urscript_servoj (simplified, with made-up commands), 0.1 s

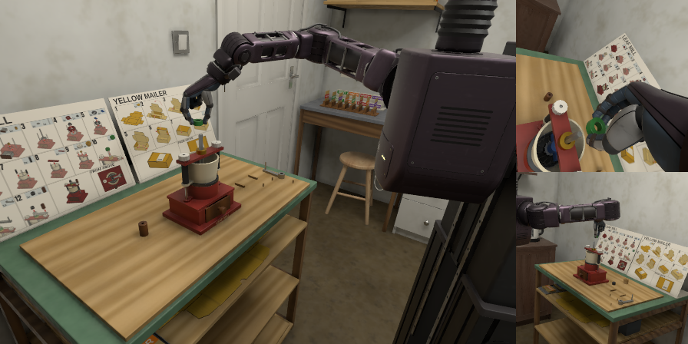R joints 107 54 -105 105 76 -54 39, 552 -170 293, 2 1 -100, 95 32 3, 19, tips 12 21 105, 20 53 105, 5 53 105, -8 36 47, -18 35 43. Torso joints 719. Base. Camera 238 556 523, 18 -88 -43, -97 -22 5
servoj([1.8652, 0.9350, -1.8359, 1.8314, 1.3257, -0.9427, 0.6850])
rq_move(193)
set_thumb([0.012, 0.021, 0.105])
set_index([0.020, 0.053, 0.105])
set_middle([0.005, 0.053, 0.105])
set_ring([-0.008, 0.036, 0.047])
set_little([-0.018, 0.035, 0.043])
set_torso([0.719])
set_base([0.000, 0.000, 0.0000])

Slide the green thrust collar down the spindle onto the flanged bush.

servoj([1.8545, 0.9410, -1.8366, 1.8392, 1.3318, -0.9371, 0.6896])
rq_move(241)
set_thumb([0.013, 0.030, 0.103])
set_index([0.019, 0.049, 0.104])
set_middle([0.005, 0.048, 0.103])
set_ring([-0.009, 0.036, 0.047])
set_little([-0.018, 0.035, 0.042])
set_base([0.000, 0.000, -0.0001])
